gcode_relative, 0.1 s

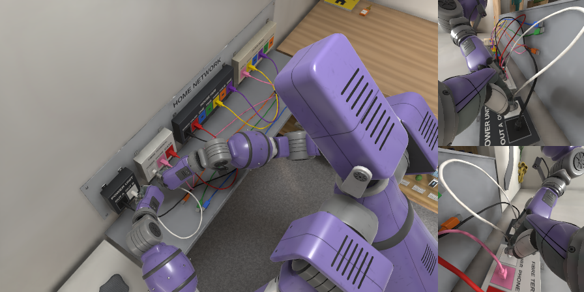R 594 129 120, 82 1 -58, -1 100 1, 0, tips 17 41 125, 16 57 126, 6 44 64, -10 42 56. L 601 223 117, 82 -1 -57, 1 100 0, 0, tips 18 -39 124, 18 -54 126, 6 -44 64, -10 -41 57. Base. Camera 101 455 1077, 35 -45 -82, -82 -58 -3

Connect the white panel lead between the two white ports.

T1 G91 G1 X2.4 Y-0.4 Z-0.1
T2 G91 G1 X-0.2 Y-0.1 Z-0.4
